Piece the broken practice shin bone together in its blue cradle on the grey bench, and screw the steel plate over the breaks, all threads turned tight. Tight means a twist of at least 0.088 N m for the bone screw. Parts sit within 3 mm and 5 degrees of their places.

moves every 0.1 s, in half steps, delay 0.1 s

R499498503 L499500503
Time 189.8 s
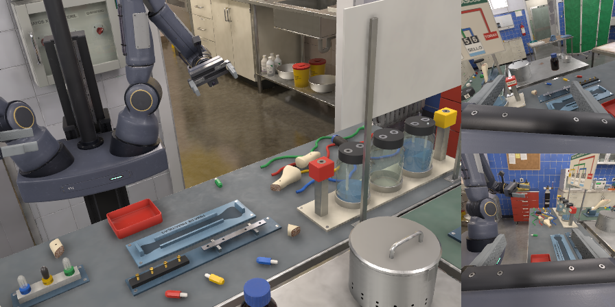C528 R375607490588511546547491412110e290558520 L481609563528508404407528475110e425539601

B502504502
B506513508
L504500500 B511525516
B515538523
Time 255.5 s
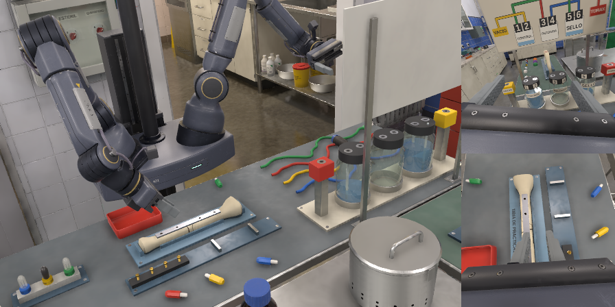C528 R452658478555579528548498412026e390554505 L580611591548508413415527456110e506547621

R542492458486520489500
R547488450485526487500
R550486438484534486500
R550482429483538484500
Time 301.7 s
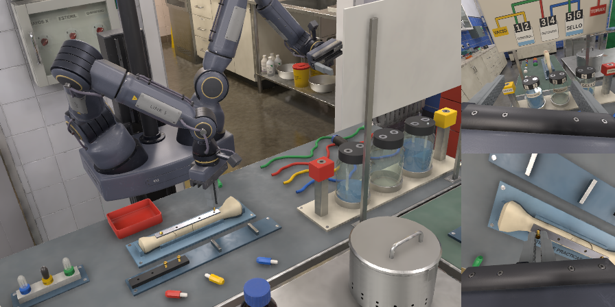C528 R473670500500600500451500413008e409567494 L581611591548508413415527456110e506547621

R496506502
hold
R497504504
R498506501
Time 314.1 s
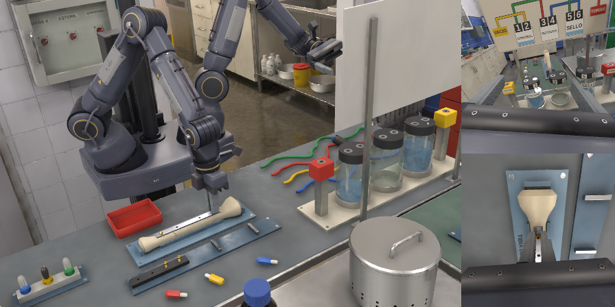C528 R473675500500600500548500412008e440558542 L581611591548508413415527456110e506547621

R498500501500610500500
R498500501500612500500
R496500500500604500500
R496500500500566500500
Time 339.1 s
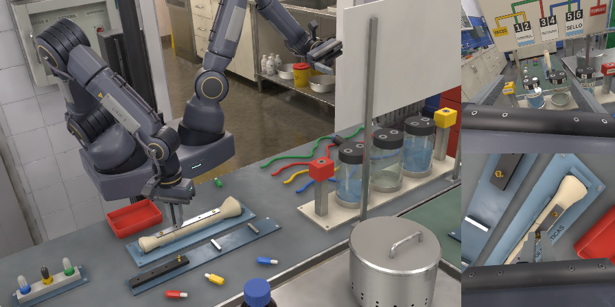C528 R450674487499600500409499541008e402556504 L580611591548508413415527456110e506547621

R496500502498610501500
R498500501500610500500e532490529
R498500501500610500500
R498500501500612500500
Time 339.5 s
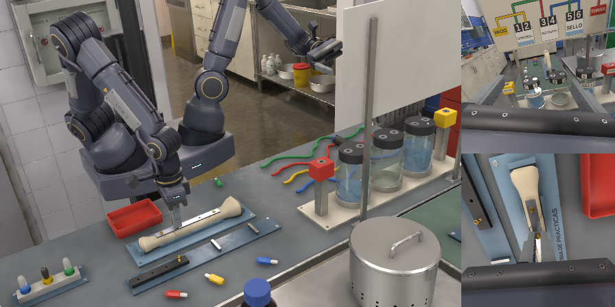C528 R450675487499600500470500595008e408554510 L581611591548508413415527456110e506547621

R498500501500610500500
R498500501500610500500
R498500501499612498500
R496500500499608498500
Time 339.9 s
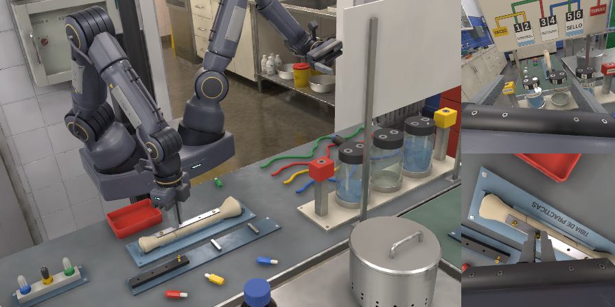C528 R450675487499600500552501585008e415553516 L581611591548508413415527456110e506547621

R496500500500612500500
R498500501500612500500e540504536
R498500501500612500500
R496500502498610501500
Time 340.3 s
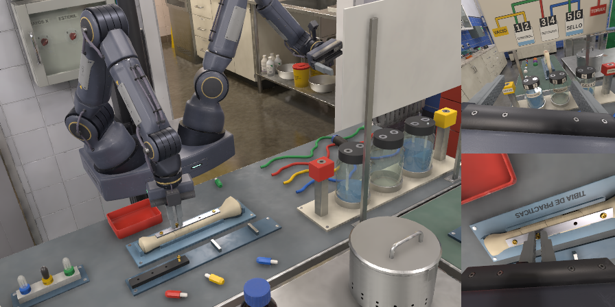C528 R450675486499600500598501519008e422553523 L581611591548508413415527456110e506547621

R496500502497610499500
R496500502499610498500
R496500502500614500500
R498500501500610500500
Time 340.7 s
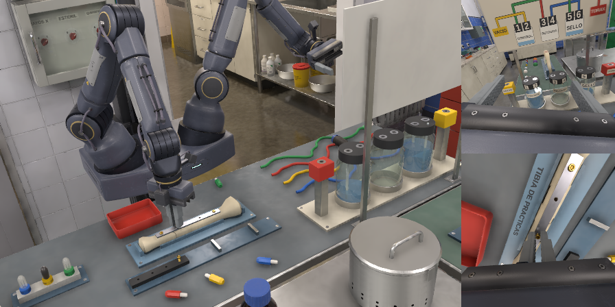C528 R450675487500600500580500440008e430554530 L581611591548508413415527456110e506547621

R498500501498610501500
R496500502498610501500
R496500502500612500500
R496500500499612498500
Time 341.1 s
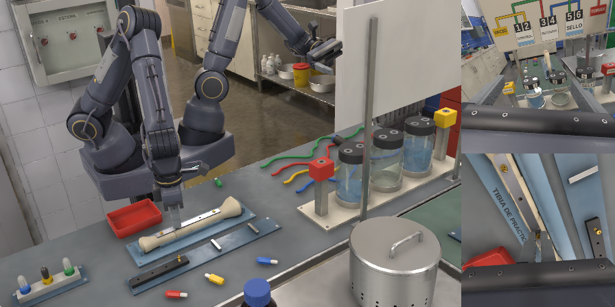C528 R450675487499600500520500402008e438558538 L581611591548508413415527456110e506547621

R497500499498612501500e543534539
R498500501498610501500
R498500501498602501500
R498500501500564500500
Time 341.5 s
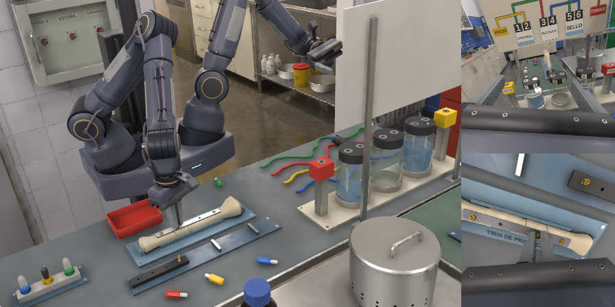C528 R450675487499600500440499420008e447565546 L580611591548508413415527456110e506547621

hold
hold
hold
R496500500500500500510
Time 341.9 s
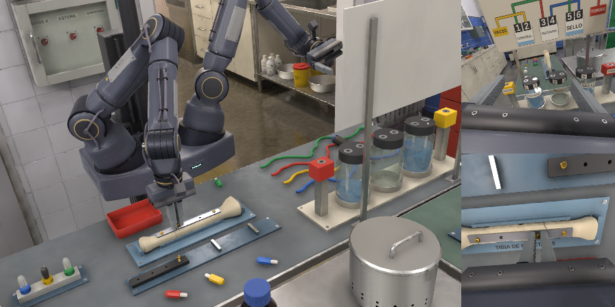C528 R450675487499600500414500449008e449567547 L580611591548508413415527456110e506547621

R496500500500500500509
hold
hold
R498500501
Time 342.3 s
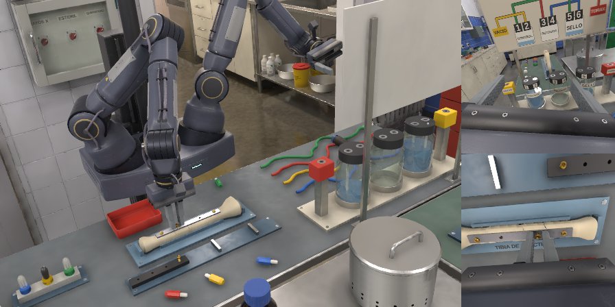C528 R450675487499600500414500449017e449567547 L581611591548508413415527456110e506547621

hold
R498498501500492500500
R498498501500454500500
R498500501499414498500e477476480
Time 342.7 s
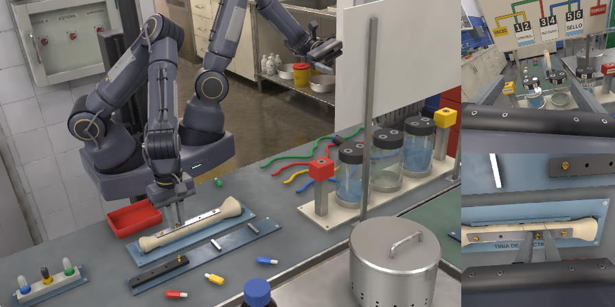C528 R450675487499600500418499443017e449567547 L581611591548508413415527456110e506547621

R498500501500392500500
R496498502500390500500
R498498501500386500500
R497498499502386499500
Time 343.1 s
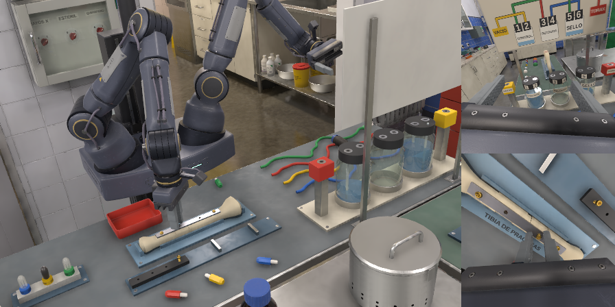C528 R450675487499600500482499402017e443561542 L581611591548508413415527456110e506547621

R497498499502390499500
R498498501500388500500
R496500502500388500500
R498500501500388500500
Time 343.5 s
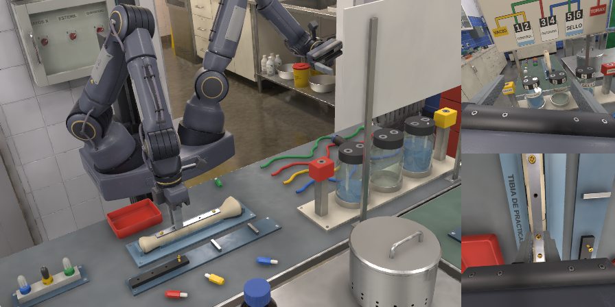C528 R450675487499600500562500421017e434556534 L581611591548508413415527456110e506547621

R497498499500390500500
R498498501500390500500
R498498501500388500500
R496500502501388502500
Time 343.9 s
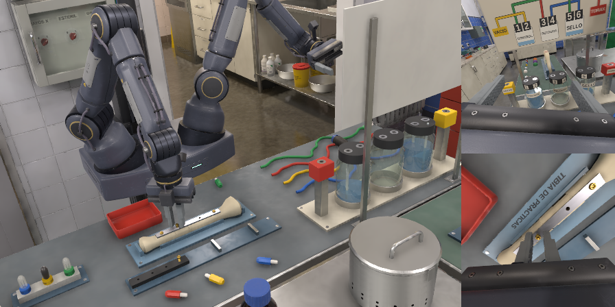C528 R450675487500600499600500493017e425553526 L581611591548508413415527456110e506547621

R496500502501388502500
R498498501502392499500
R498498501502390499500e470502470
R496498500500390500500
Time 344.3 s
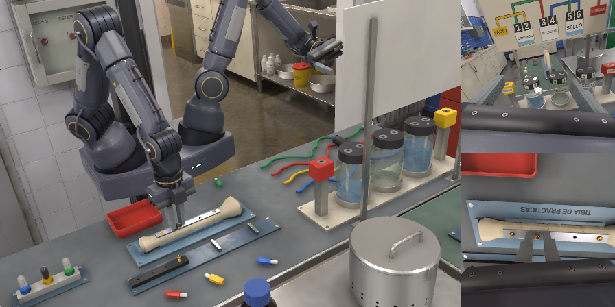C528 R450675487500600500572500569017e417552518 L581611591548508413415527456110e506547621

R498498501500388500500
R498500501500390500500
R498500501500388500500
R496498500500388500500
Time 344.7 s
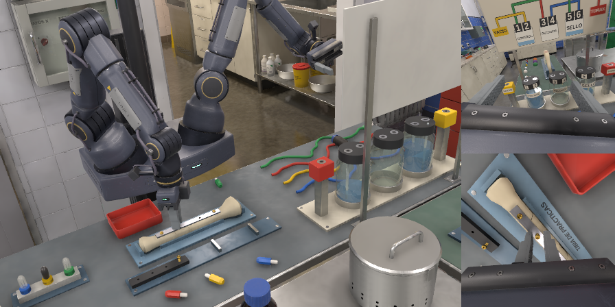C528 R450675487500600500496500600017e411553512 L581611591548508413415527456110e506547621

R496498500500390500500
R498500501501388502500
R498500501501390502500
R498500501500388500500
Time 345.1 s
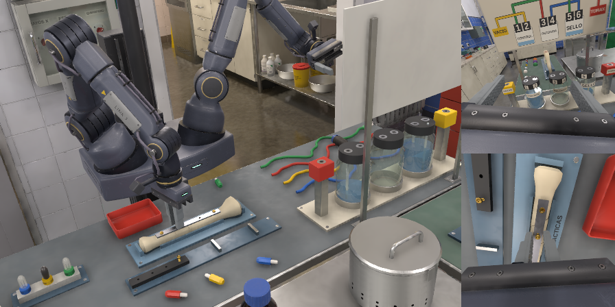C528 R450675487499600500423500564017e405555506 L580611591548508413415527456110e506547621

R498500501502388499500e478512477
R498498501502388499500
R498498501500390500500
R496500502500398500500
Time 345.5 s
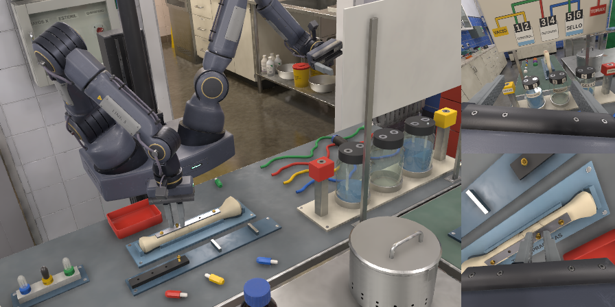C528 R450675487499600500400499496017e399558501 L581611591548508413415527456110e506547621

R496500502500436500500
R498500501500476500500
hold
hold
